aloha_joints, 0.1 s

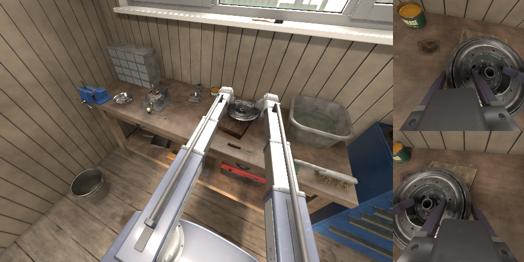R joints -12 167 188 7 -55 4, 918 44 91, 54 22 -81, 15 -98 -17, 60. L joints 3 159 143 5 -54 7, 892 203 91, 59 -4 -81, 16 -97 16, 60. Torso joints 676. Camera 34 37 747, 61 31 -73, 45 -89 0
[0.061, 0.159, 0.143, 0.093, -0.947, 0.118, 0.75, -0.215, 0.167, 0.188, 0.122, -0.953, 0.078, 0.75, 0.676]

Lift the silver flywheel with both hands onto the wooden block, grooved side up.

[0.068, 0.158, 0.143, 0.117, -0.944, 0.099, 0.97, -0.211, 0.167, 0.188, 0.139, -0.958, 0.063, 1.00, 0.676]
